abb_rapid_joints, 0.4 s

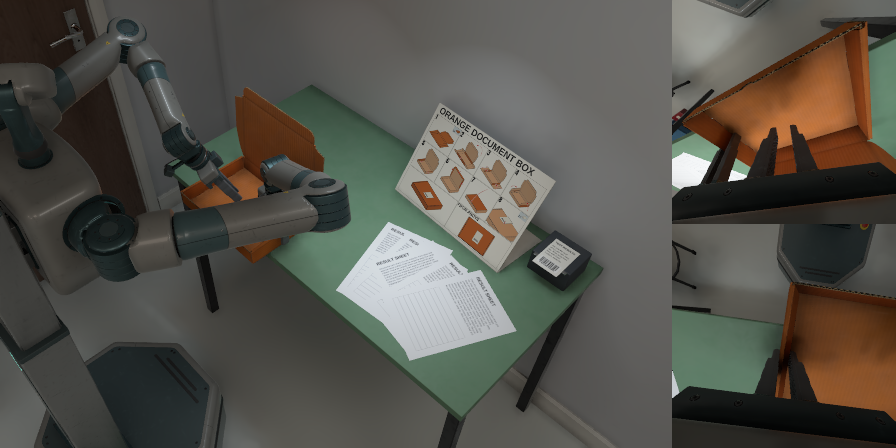R joints 94 33 -119 109 84 -64 77, 549 -163 821, -1 0 -100, 0 100 0, 17. L joints 95 23 -116 129 47 -66 101, 525 12 884, 42 -23 -88, 35 93 -8, 24. Torso joints 710. Base. Camera -207 -1146 2223, 48 48 -74, 72 -70 1
T_ROB_R: MoveAbsJ [93.9,32.7,-119.0,109.1,84.1,-63.7,76.9], vmax, fine, tool0;
T_ROB_R: g_MoveTo 16.9;
T_ROB_L: MoveAbsJ [94.9,22.5,-116.4,128.9,46.6,-65.7,100.6], vmax, fine, tool0;
T_ROB_L: g_MoveTo 23.8;
Set_torso [710.0];
Set_base [0.0,0.0,0.0];

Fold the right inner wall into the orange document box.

T_ROB_R: MoveAbsJ [93.6,32.9,-118.9,109.1,83.8,-63.4,76.8], vmax, fine, tool0;
T_ROB_R: g_MoveTo 0.1;
T_ROB_L: MoveAbsJ [84.9,9.4,-118.5,128.6,14.4,-75.5,104.9], vmax, fine, tool0;
Set_torso [712.0];
